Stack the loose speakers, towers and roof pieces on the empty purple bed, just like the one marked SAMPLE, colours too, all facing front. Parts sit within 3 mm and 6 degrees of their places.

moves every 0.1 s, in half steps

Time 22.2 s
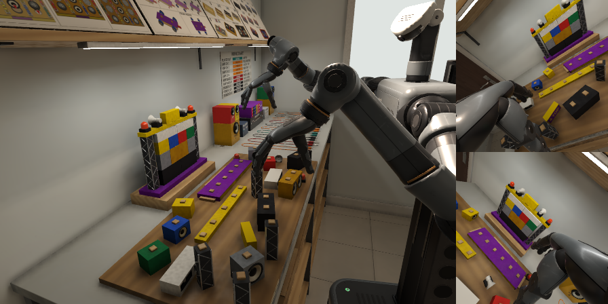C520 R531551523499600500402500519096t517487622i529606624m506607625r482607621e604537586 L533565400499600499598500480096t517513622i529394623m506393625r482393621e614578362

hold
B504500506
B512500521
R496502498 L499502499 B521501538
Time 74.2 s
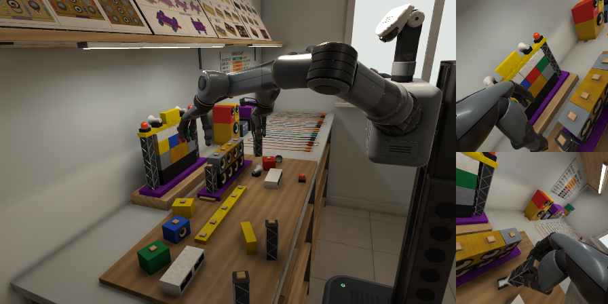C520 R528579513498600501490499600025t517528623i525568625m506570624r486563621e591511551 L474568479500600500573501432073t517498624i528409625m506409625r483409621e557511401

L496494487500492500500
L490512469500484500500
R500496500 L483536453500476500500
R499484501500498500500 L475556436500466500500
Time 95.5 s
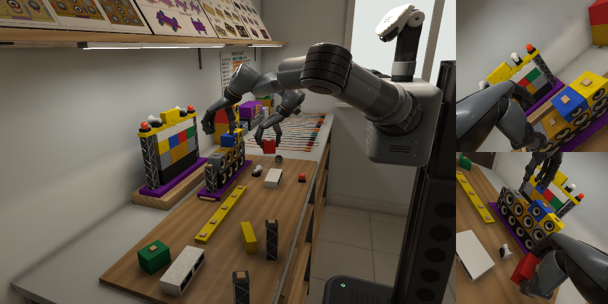C520 R541590529499600500400499502045t517515624i526576625m506577625r485577621e622517594 L492567495499600501589502454063t517493624i527414625m506414625r484413621e555511404

R476394484500506500500 L458530386499508499500e533524430
R458400473501508499500 L458530386500508500500e534526434
R437412460501512499500 L456532384500508500500e534524443
R422428450500518500500 L455532383500508500500e534520451
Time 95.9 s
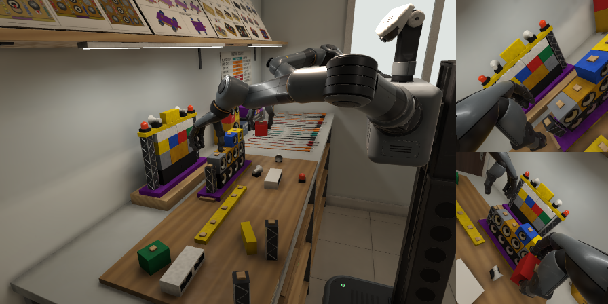C520 R531570522500600501401500510045t517515624i526576625m506577625r485577621e617510588 L482574470499600501586502449063t517493624i527414625m506414625r484413621e562516390

R411442441499520501500 L456532384499508499500e529518461
R405452438499520501500 L458532386497508500500e525514471
R403458438500522500500 L458532386499510501500e520510478
R404462439501522501500 L458530386500510500500
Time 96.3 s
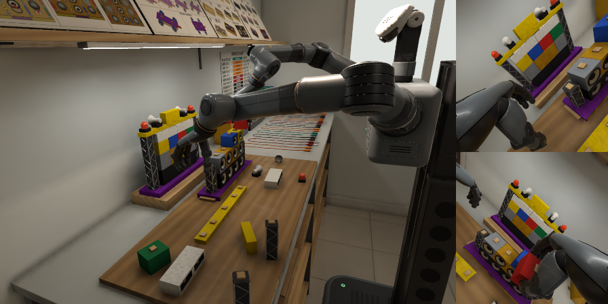C520 R510559509501600500403501526045t517515624i526576625m506577625r485577621e600507568 L473582444499600501582502443063t517493624i527414625m506414625r484413621e568519383

R408480441500520503500 L459530384499508499500
R417506447500518503500 L459530384500508500500
R437542463500514503500 L458530386499508501500
R460568478501510504500 L458530389497508500500
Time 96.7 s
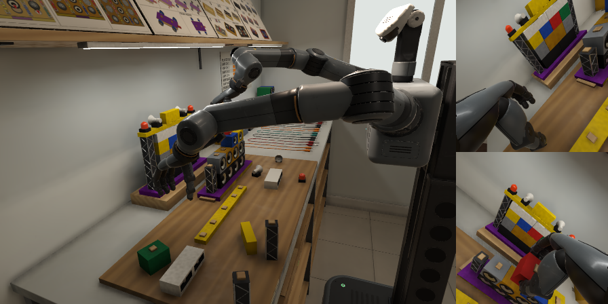C520 R494564498501600500407501538045t517515624i526576625m506577625r485577621e589513546 L463588418499600501579501438063t517493624i527414625m506414625r484413621e567523382

R479570492 L459530390497510500500
R492558500500502503500 L460530391499510501500e458526531
R499536501 L463526400500508500500
R501520501 L468522417500506500500
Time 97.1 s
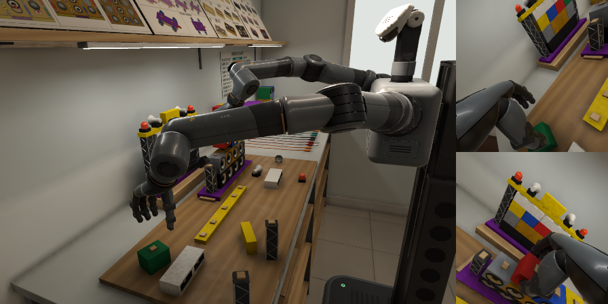C520 R492574497499600500408499539045t517515624i526576625m506577625r485577621e586519543 L455595396500600501574501433063t517493624i527414625m506414625r484413621e558529389

R500510500 L480532447
L492536474499500501500
R501500501 L499526490
L500514497
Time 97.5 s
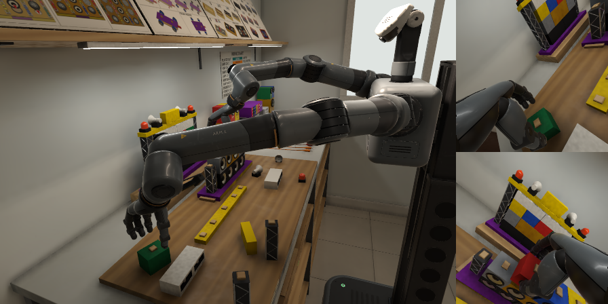C520 R492575497499600500408499539045t517515624i526576625m506577625r485577621e586519543 L453601390499600500573501432063t517493624i527414625m506414625r484413621e552537394

L500508500
hold
hold
hold
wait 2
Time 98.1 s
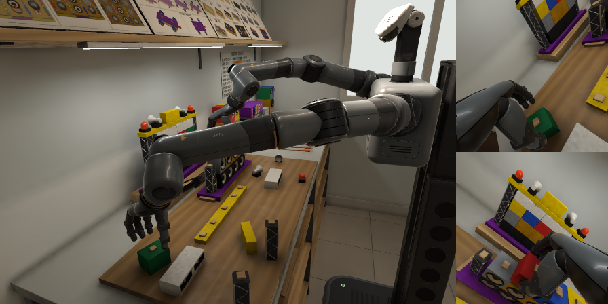C520 R492575497499600500408499539045t517515624i526576625m506577625r485577621e586519543 L453602390499600500574501432063t517493624i527414625m506414625r484413621e552537395

hold
R503502506 L499512501
R507504510499498499500 L499526501e496520501
R505504511 L499534501e499528499
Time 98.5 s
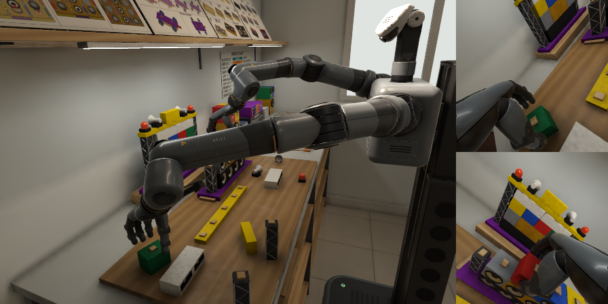C520 R493576498499600500408499539045t517515624i526576625m506577625r485577621e587519545 L453605390499600500573501432063t517493624i527414625m506414625r484413621e552540395

R503504509499498499500 L500536500t500497500i500502500m500503500r500503500
R501508504 L500534500t500495500i500504500m500505500r500505500
R503512500 L501528499t500495500m500505500
R501514499 L501514499t500495500i500504500m500505500r500505500
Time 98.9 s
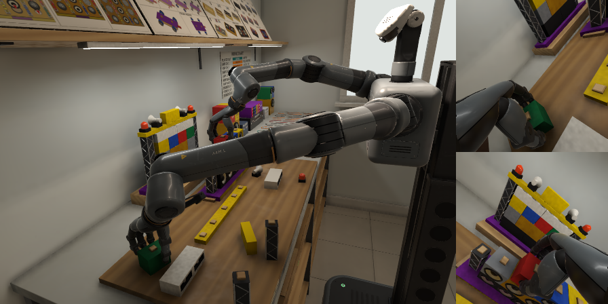C520 R493578499500600499407500538045t517515624i526576625m506577625r485577621e587520546 L453612390499600500574501432056t517490624i527417625m506418625r484417621e551544396

R500512500 L500504500t500496500i500504500m500505500r500505500
Lt500496500i500505500m500505500r500505500
Lt500496500i500505500m500505500r500505500
Lt500501500i499505500m500500499r500505500
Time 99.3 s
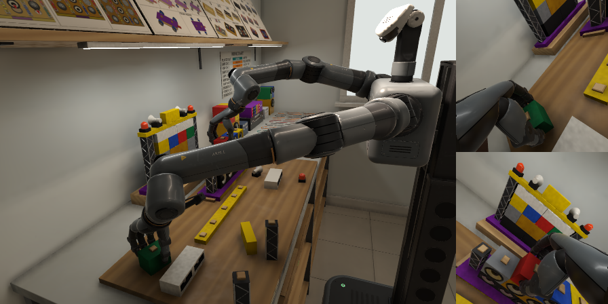C520 R493579499500600499407500538045t517515624i526576625m506577625r485576621e586521546 L453613390499600500574501432048t517487624i526423625m506423625r485423621e551545396

Lt500500499i500501500m500501500r500501500
Lt500492499i500503499m500502499r500501500
Lt501483498i500506499m500505499r500502499
Rt501515498i500492499m500496499r500499500 L501496501t501479498i499509499m500506499
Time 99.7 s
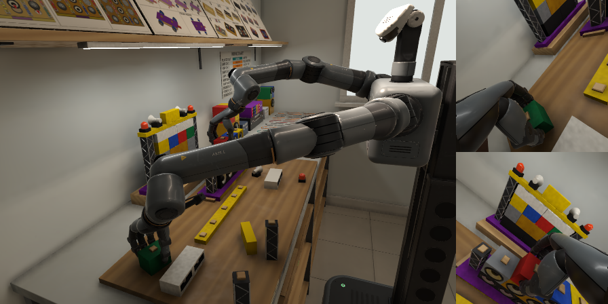C520 R493579499500600500407500538045t517515624i526576625m506577625r485577621e586520546 L453613390499600500574501432046t517486623i526423625m506423624r485424621e551545396

Rt500505500i500497500m500499500 L501482501i499509499
Rt500499500i500501500m500501500r500501500 L503462503500504500500t501481497i499511498m500507499
R501498501t500499500i500501500m500501500r500501500 L512440510500510500500
Rt500499500i500502500m500502500r500502500 L522428520500520500500
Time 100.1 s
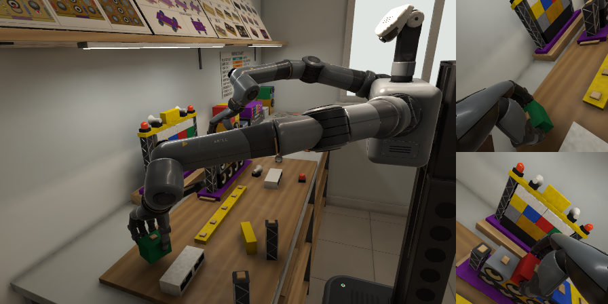C520 R493579500500600499407500538049t517513624i526578625m506578625r485578621e587520546 L454603392499600500570501428045t517485624i526424625m506424625r485424621e553540393

R503498500t500498500i500502500m500503500r500503500 L540440534500534500500
R501496499t500495500i501506500m500506500r499506500 L557462548500548500500e526468472
R501486499t500494500i501508500m500507500r499508500 L565486557500556500500e523474478
R503472500m500506500 L568502560500560497500
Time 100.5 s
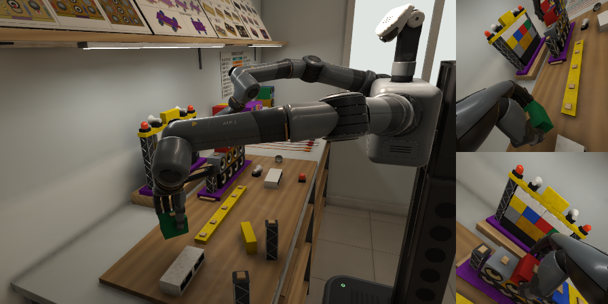C520 R493577499500600500407500538060t517508624i527585625m506585625r484585621e587520546 L467597402498600500539500408045t517485624i526424625m506424625r485424621e559533387

R516452499i500503500 L571506560500562497500
R531438495 L572508561501564499500
R554446493501504501500 L573506563501564499500
R578468489 L573506563501562499500
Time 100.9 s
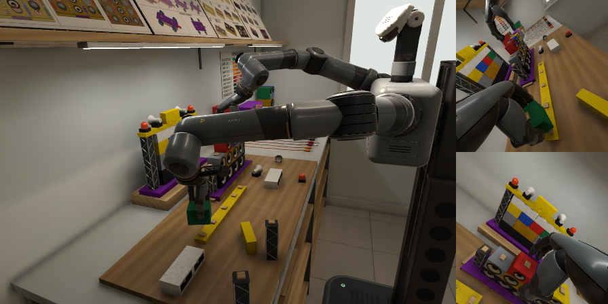C520 R502566498499600500408499539063t517507624i527586625m506587625r484587621e590512550 L482598416499600500492500400045t517485624i526424625m506424625r485424621e562532384

R597492486500504500500 L572506561501562499500
R605510486499506499500 L572508561499562499500
R599518486500506497500 L571508563499562499500e497492506
R587518487501504499500e524472513 L569508561500562497500
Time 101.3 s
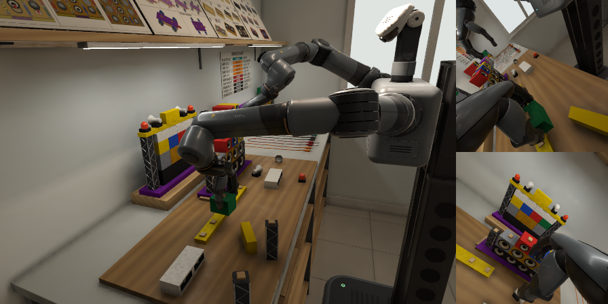C520 R524568495499600500409499542063t517507624i527586625m506587625r484587621e597504557 L498600429498600499447499415045t517485624i526424625m506424625r485424621e563531384

R564514492501504499500 L569506561501562499500
R541510494 L571506560501562499500
R518506496 L571506560500560497500
R506502500 L569508561499560499500
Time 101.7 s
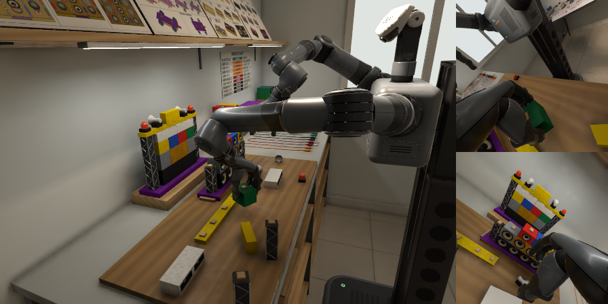C520 R531569494499600500410499544063t517507624i527586625m506587625r484587621e600501559 L514601442499600500414499448045t517485624i526424625m506424625r485424621e561531386

L568508563500562500500
L566506558500560500500
L561506550501550499500e478498526
L548508539501538499500e481500524
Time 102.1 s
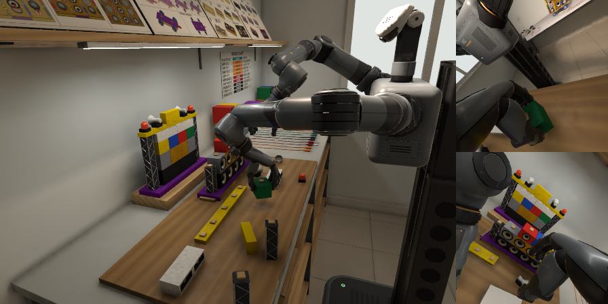C520 R532569494499600500410499544063t517507624i527586625m506587625r484587621e600501559 L527603454499600500401499488045t517485624i526424625m506424625r485424621e556531390

L528520523500524500500
L512530510499512499500
R499500499 L504526504
L501516501
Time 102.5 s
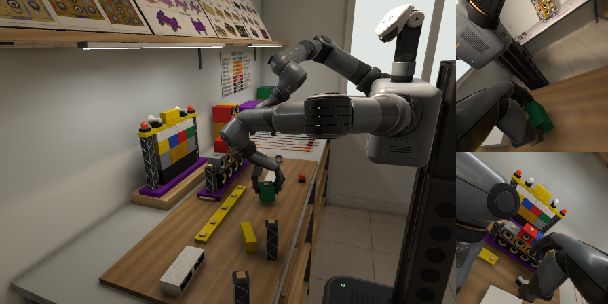C520 R531570494499600500410499544063t517507624i527586625m506587625r484587621e600501559 L530608457499600500400499497045t517485624i526424625m506424625r485424621e554534393

L500508500
L501504499
hold
L500500500
hold
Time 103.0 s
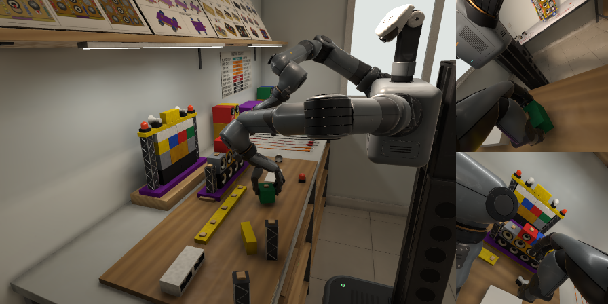C520 R531570494499600500410499544063t517507624i527586625m506587625r484587621e600501558 L530609457499600500400499496045t517485624i526424625m506424625r485424621e554534393

hold
L501502501501502501500
L501504501501504501500
L499504501500504500500
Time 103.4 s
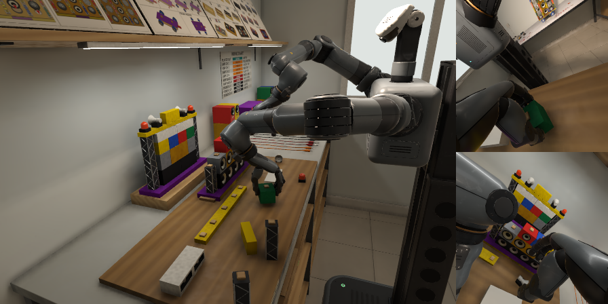C520 R531570494499600500410499544063t517507624i527586625m506587625r484587621e600501558 L530610457499600500400499498045t517485624i526424625m506424625r485424621e554534393

L497504500500504500500
L500508500
L500512500
L500514500
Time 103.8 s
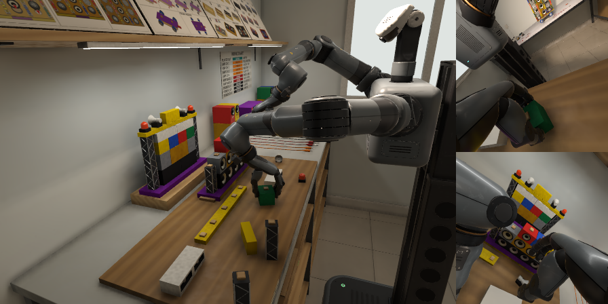C520 R531570494499600500410499544063t517507624i527586625m506587625r484587621e600501558 L530612457499600500400499500045t517485624i526424625m506424625r485424621e553535394

L500512500
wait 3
Lt500490499i500505499m500504499r500501500
Lt500499500i500500501m500501500r500500501
Lt500501500i500499500m500499500r500499500
Lt500501500i500498500m500498500r500498500
L500498500t500502500m500497500r500497499
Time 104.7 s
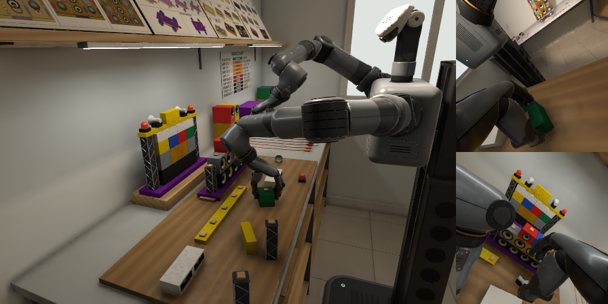C520 R531570494499600500410499544063t517507624i527586625m506587625r484587621e600501558 L530613457499600500400499499049t517487624i526422625m506422625r485423621e553536394

L500496500t500502500i500497500m500497500r500497500
L501486501t500507500i501492500m500492500r499492500
L503472500t500505500
L501454499
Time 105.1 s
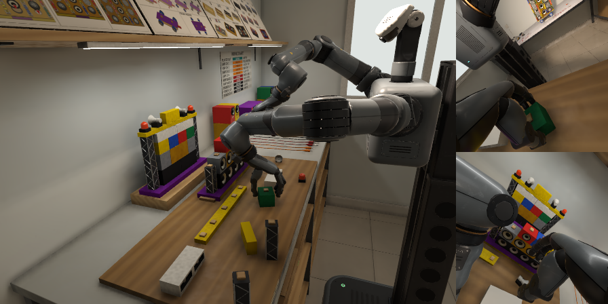C520 R531570494499600500410499544063t517507624i527586625m506587625r484587621e600501558 L530610457499600500400499499061t517492624i527415625m506415625r484415621e553535393

L500440500
L500448500r500499500e509478495
L500462500e504484499
L500480500e503488500
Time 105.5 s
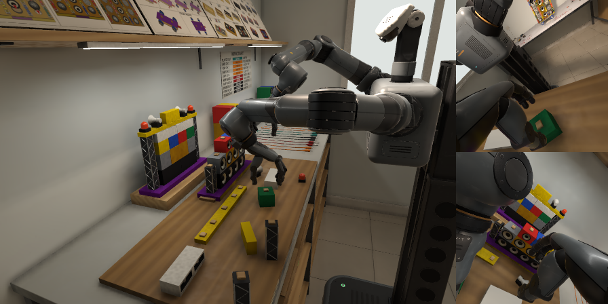C520 R531569494499600500410499544063t517507624i527586625m506587625r484587621e600501558 L530599457499600500400499499063t517493624i527414625m506414625r484414621e555531392

Le501498499
hold
hold
B500500501
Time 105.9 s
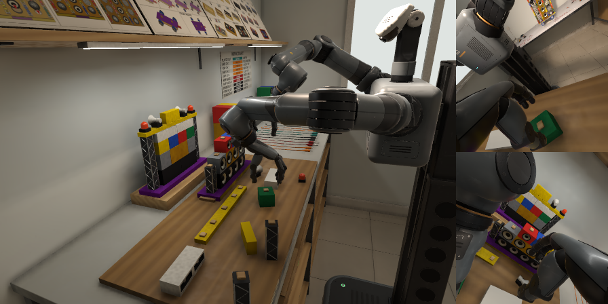C520 R531570494499600500410499544063t517507624i527586625m506587625r484587621e600501558 L530598457499600500400499499063t517493624i527414625m506414625r484413621e555530392

B500500510
B500500526
R500500497 B500500544
L500500494 B500500556
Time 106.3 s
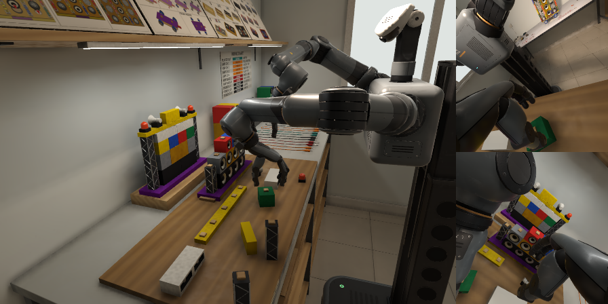C520 R531570486499600500407499537063t517507624i527586625m506587625r484587621e594501555 L531598449499600500400499493063t517493624i527414625m506414625r484413621e561530386

B500500564
R502498496 B500500565
B500500561
L501500501 B500500552
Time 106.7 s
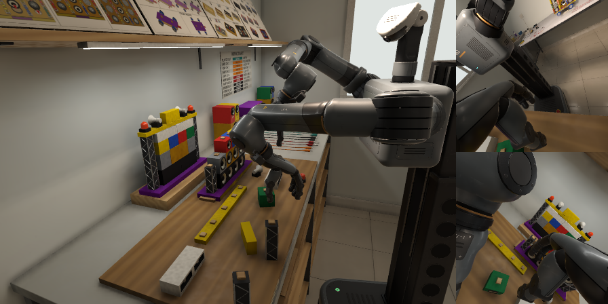C520 R531570461499600500402499519063t517507624i527586625m506587625r484587621e580501541 L539598425499600500404499473063t517493624i527414625m506414625r484413621e580530369

R500500503 B500500539
B500500522
R498500504 L498498504
R498500507
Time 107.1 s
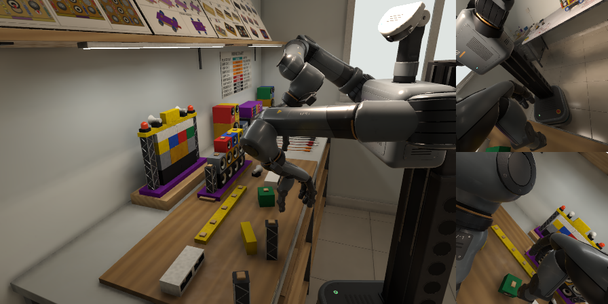C520 R533569451499600500401499511063t517507624i527586625m506587625r484587621e575501535 L544598416499600500406499466063t517493624i527414625m506414625r484413621e589530364

hold
hold
hold
hold
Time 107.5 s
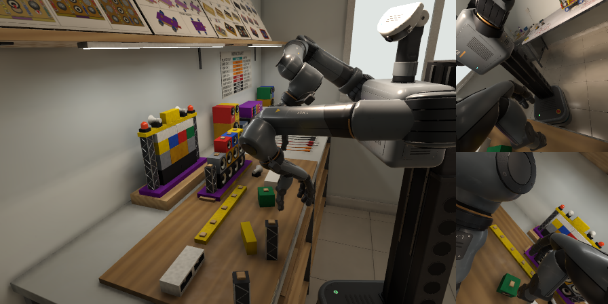C520 R533570452499600500401499511063t517507624i527586625m506587625r484587621e575501536 L543598417499600500406499466063t517493624i527414625m506414625r484413621e589530364

hold
L500500503
hold
hold
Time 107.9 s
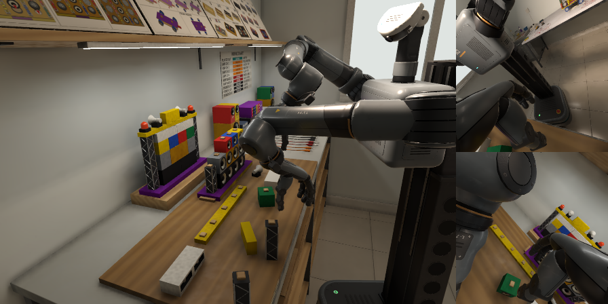C520 R533570452499600500401499511063t517507624i527586625m506587625r484587621e575501536 L543598417499600500406499466063t517493624i527414625m506414625r484413621e589531364

R499498501500498500500
R497500506500494500500
R494522514500488500500
R491550520500484500500
